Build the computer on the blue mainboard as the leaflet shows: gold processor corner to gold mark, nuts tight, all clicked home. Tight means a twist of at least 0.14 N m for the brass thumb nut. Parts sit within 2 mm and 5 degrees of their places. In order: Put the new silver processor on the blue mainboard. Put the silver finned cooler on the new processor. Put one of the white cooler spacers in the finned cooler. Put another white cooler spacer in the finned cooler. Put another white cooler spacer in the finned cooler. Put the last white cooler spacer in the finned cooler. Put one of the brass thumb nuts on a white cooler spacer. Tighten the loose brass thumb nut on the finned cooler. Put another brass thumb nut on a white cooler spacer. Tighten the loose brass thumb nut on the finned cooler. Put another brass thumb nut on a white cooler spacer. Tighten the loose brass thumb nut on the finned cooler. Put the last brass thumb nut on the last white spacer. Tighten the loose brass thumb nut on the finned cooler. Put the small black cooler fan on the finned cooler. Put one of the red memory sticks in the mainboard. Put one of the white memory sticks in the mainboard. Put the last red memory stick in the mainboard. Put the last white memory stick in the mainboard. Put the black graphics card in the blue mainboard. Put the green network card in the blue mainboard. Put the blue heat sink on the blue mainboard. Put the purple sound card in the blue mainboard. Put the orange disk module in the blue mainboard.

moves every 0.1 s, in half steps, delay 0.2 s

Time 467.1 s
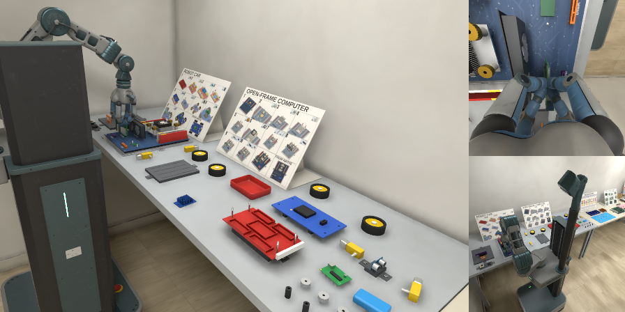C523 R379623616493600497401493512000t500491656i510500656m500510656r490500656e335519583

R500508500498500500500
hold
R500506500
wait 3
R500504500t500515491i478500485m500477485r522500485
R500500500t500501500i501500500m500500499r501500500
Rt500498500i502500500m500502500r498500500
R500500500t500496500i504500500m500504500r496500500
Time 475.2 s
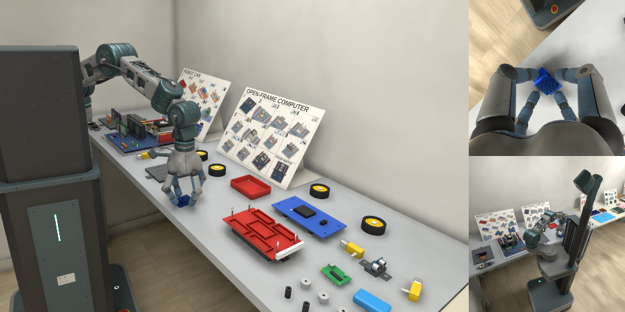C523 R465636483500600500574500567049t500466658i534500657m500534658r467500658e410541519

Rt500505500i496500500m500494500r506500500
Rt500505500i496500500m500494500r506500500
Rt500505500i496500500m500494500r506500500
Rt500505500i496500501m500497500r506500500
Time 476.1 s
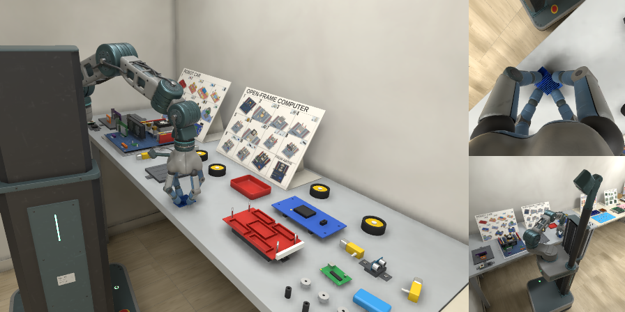C523 R465636483500600500574500567031t500475657i526500657m500525658r476500658e410541519

R500474500t500514494i481500490m500478489
R500454502r522500489
R499438506
R497440521500494500500
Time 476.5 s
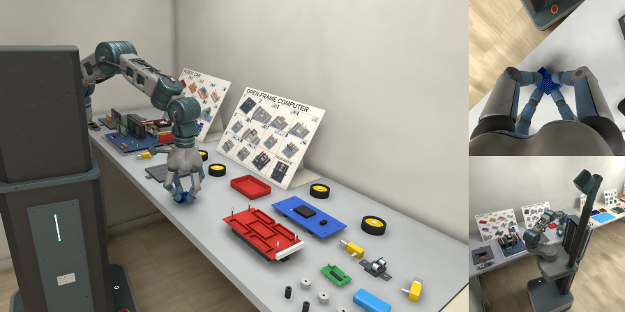C523 R465632483500600500574500567030t500475657i526500657m500524657r477500658e409539519

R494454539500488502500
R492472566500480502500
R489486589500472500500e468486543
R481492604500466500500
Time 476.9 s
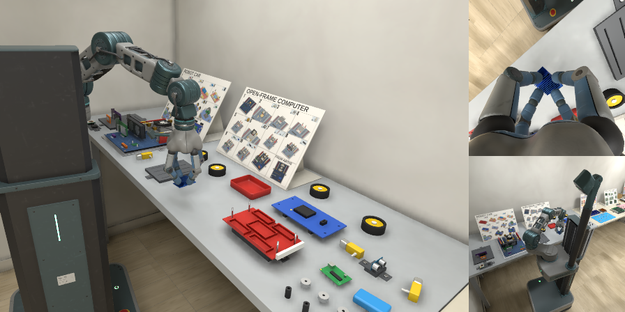C523 R464621490500600500570500571030t500475657i526500657m500524657r477500658e406533523

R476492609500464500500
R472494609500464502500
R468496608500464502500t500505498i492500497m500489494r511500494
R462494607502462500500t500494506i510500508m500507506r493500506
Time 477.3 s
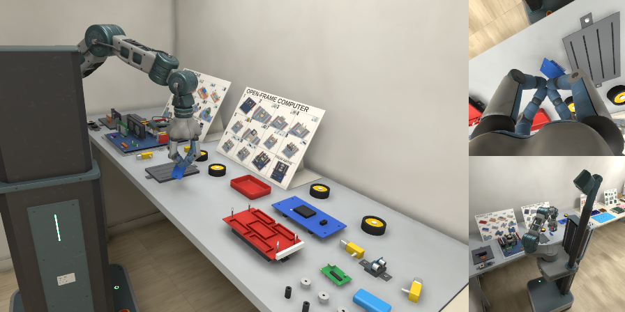C523 R460619512500600499550500587005t500487652i511500650m500511651r491500651e398528533

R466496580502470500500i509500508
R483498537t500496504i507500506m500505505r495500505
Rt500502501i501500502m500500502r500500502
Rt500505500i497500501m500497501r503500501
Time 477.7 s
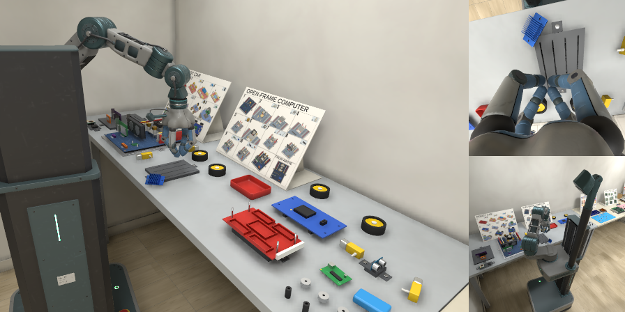C523 R453618531501600500528500596015t500482657i518500656m500516656r486500656e389524542

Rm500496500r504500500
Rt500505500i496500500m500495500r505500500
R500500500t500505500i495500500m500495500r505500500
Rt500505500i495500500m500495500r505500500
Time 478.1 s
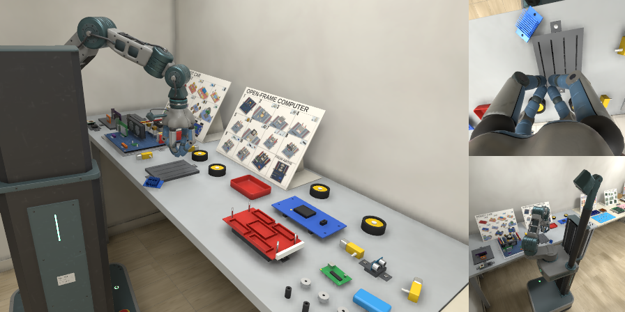C523 R454618531500600500529500596007t500487657i516500657m500513657r488500658e389524542

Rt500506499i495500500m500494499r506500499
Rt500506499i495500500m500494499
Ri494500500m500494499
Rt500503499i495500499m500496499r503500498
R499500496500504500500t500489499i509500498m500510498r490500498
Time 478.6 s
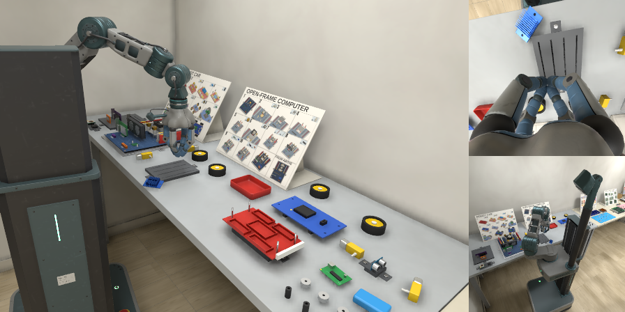C523 R454618531500600500529500596003t500489659i513500658m500511659r489500659e389524542

R500500488500508500500t500478498i520500498m500521498r479500498
R502500471500520500500i520500498
R504500457500532500500
R505500439500546500500
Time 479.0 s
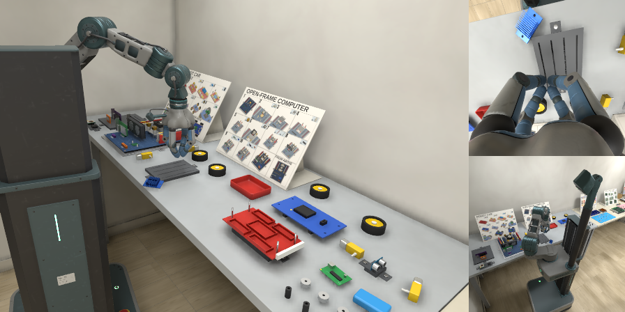C523 R454618530500600500533500594027t500476658i522500658m500522658r478500658e389524541

R505500424500556500500
R505500416500562500500
R505500414500564500500r499500500
R505500414500566500500
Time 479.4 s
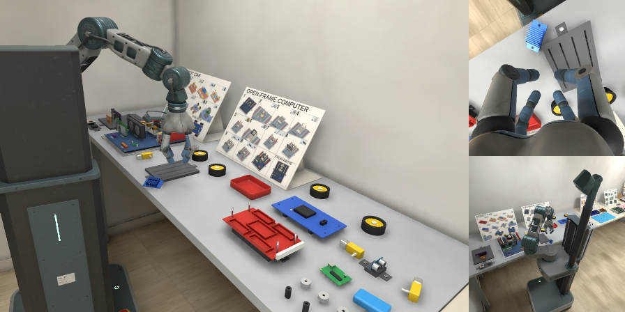C523 R455618516500600500565500576045t500468657i533500657m500532658r468500658e392524535

R505500414500566500500
R505502416500562500500
R506502420498558500500
R504500435498550500500
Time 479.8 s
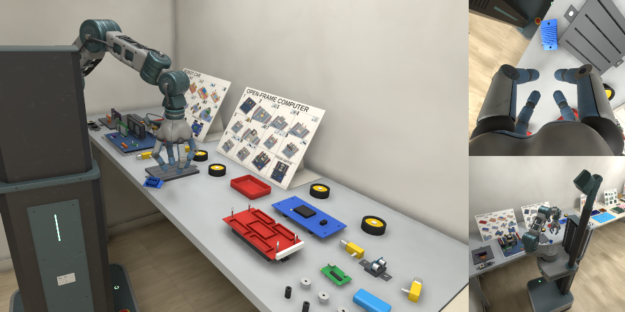C523 R456618497500600500593500537046t500467657i533500657m500532658r467500658e397526527

R505498451500538498500
R503500465500526498500
R501502480500516500500e504510489
R500500490e499506496
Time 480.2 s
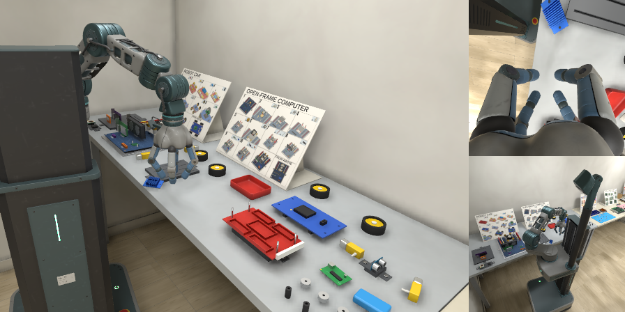C523 R457618484500600500600500503046t500467657i533500657m500532658r467500658e401527521

Re500504498
hold
hold
hold
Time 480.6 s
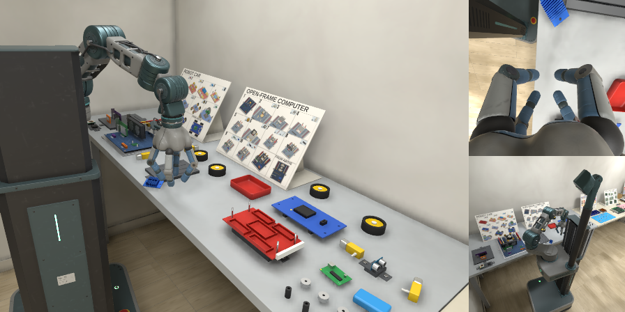C523 R457618482500600500600500499046t500467657i533500657m500532658r467500658e401529521

B504500498
B515500492
B530500485
B543500482
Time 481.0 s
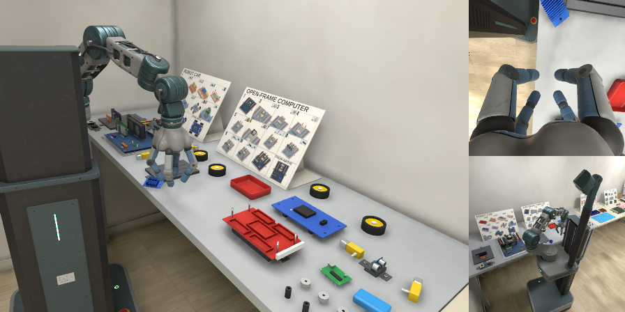C523 R456618482500600500600500498046t500467657i533500657m500532658r467500658e401529521

B551500479
B556499474
B557499472
R498500500 B553500474
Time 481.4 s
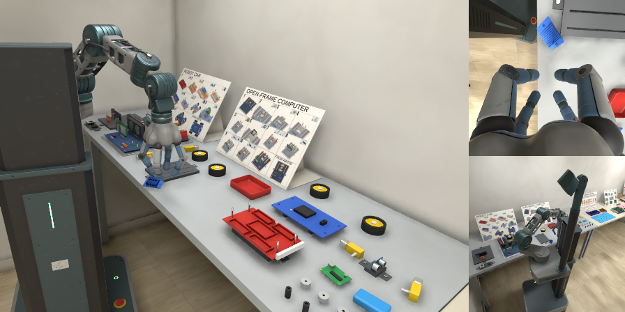C523 R446618493500600500600500490046t500467657i533500657m500532658r467500658e395529534

B545500478
B534500482
B520500489
hold
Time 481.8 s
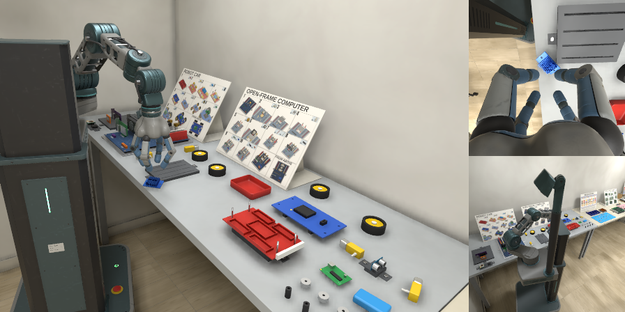C523 R436618506500600500598500482046t500467657i533500657m500532658r467500658e388529552

hold
hold
R500500502
hold
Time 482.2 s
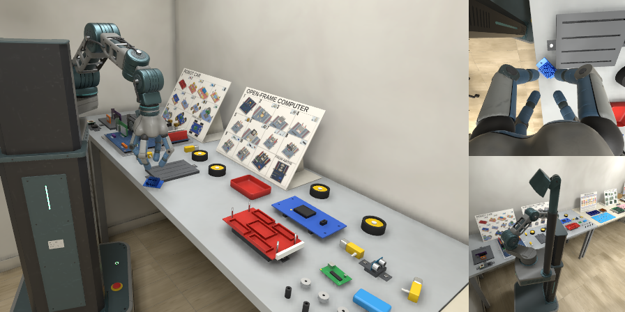C523 R435618508500600500598500482046t500467657i533500657m500532658r467500658e387529556

hold
hold
hold
R500502500504500499500
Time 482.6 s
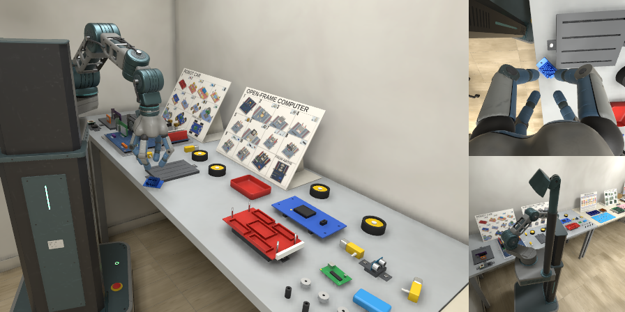C523 R435618508500600500598500481046t500467657i533500657m500532658r467500658e387529556

R500506500510500498500
R500508498518500497500
R500508498525500494500
R497508496527502494500
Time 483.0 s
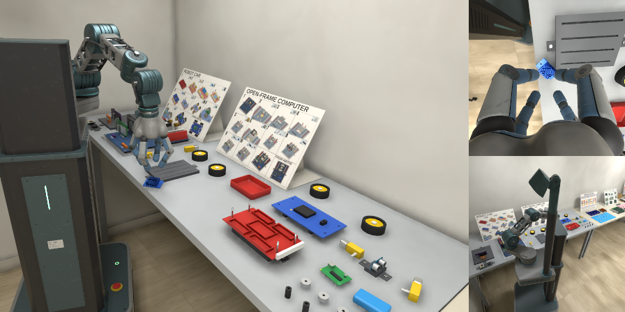C523 R435619508501600507598500481046t500467657i533500657m500532658r467500658e388530552

R495508497527502494500
R496510501521500495500
R498510500514500498500
R498512500508500499500
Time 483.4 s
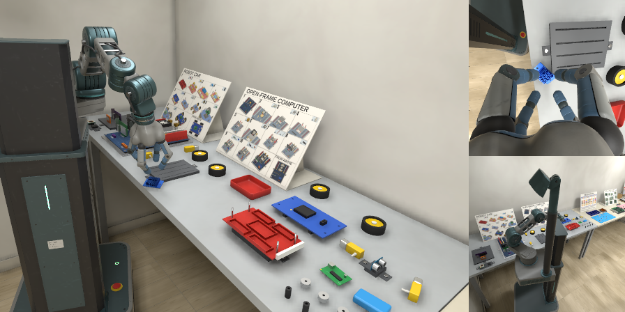C523 R435621508505597524598500481046t500467657i533500657m500532658r467500658e389531542

R500512500
R500510500
hold
hold
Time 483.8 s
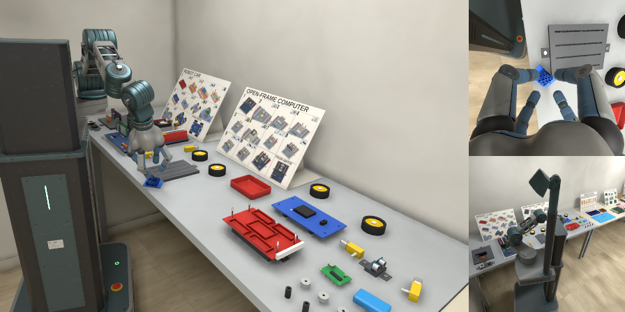C523 R435624508505596528598500481046t500467657i533500657m500532658r467500658e390533540

hold
R500510498
R500526498
R500542500
R500550500498500498500
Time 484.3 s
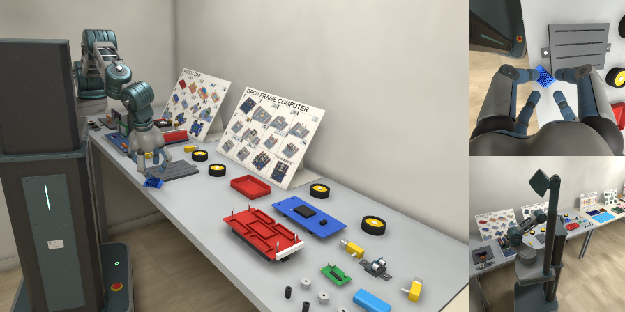C523 R435625508505596528598500481046t500467657i533500657m500532658r467500658e390534539

R500540500
R500522500
R500510500
hold
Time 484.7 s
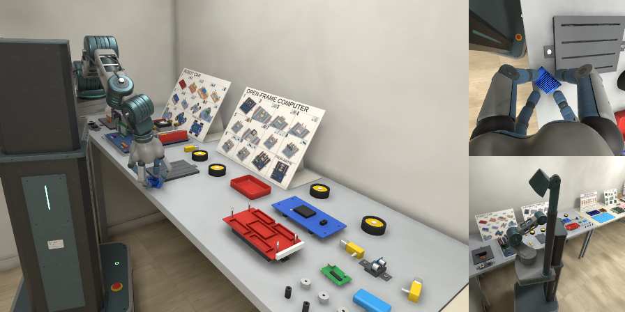C523 R435634508506596527598500481046t500467657i533500657m500532658r467500658e391538538

R500500500
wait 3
R500500502
hold
hold
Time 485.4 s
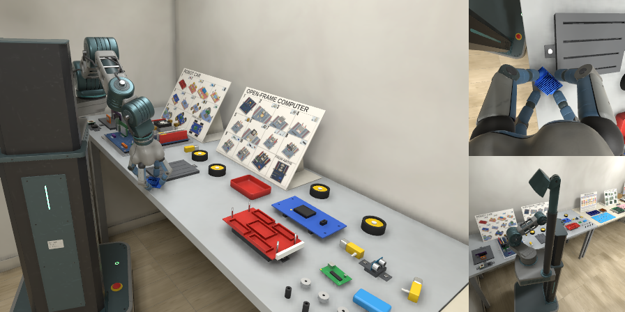C523 R435635508506596527598499481046t500467657i533500657m500532658r467500658e391538538

R500502500
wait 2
Rt500505500i496500500m500494500r505500500
hold
Rt500505500i496500500m500494500
Rt500505500i496500500m500494499r505500500
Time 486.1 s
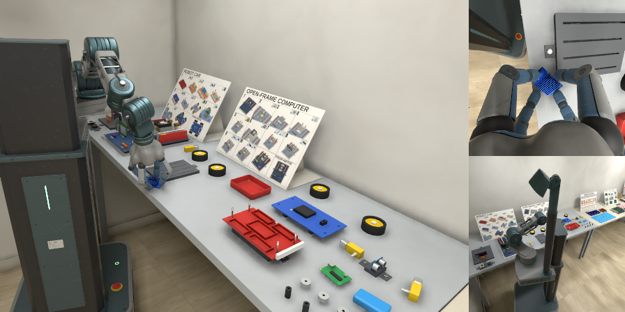C523 R435635508506596527598500481039t500471658i530500657m500529658r471500657e391538538

Rt500505500i496500500m500494499r505500500
Rt500501500i496500500m500499500r505500500
Rt500499500i495500500r499500500
Rt500508496i490500496m500488495r511500495
Rt500516493i480500490m500476489r522500489
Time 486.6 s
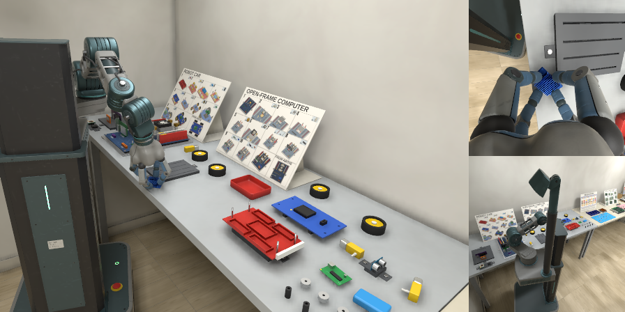C523 R435635508506596527598500481033t500474658i527500658m500526658r474500658e391538538

Rt500517492i479500489m500476487r524500488
R500498500t500515494i481500491m500478489r521500490
R500488500i481500491
R500474500
